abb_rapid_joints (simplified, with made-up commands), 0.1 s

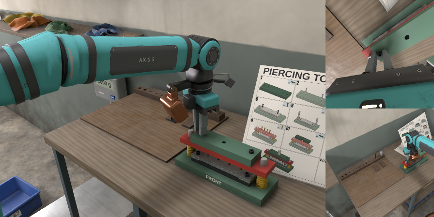R joints 26 0 101 0 79 -166, 599 -259 128, 1 0 -100, -64 -77 -1, 18. Base. Camera -111 -486 572, 81 39 -45, 40 -91 -6
MoveAbsJ [25.8,0.2,100.9,0.3,78.5,-166.3], v10, fine, tool0;
g_MoveTo 18.0;
Set_base [0.0,0.0,0.0];

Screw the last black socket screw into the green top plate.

MoveAbsJ [25.8,0.2,100.9,0.3,78.6,-167.3], v10, fine, tool0;
g_MoveTo 0.0;
Set_base [0.2,0.0,0.0];
